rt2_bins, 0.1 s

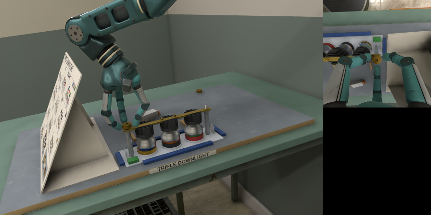R 352 386 940, 2 4 -100, 39 92 4, 32, tips 0 -25 152, 21 12 152, -21 12 152. Base. Camera -315 391 1219, 92 -14 -36, -19 -97 -11

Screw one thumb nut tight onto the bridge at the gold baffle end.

0 128 128 127 126 128 168 198 128 128 128 128 128 128 128 128 128 128 128 128
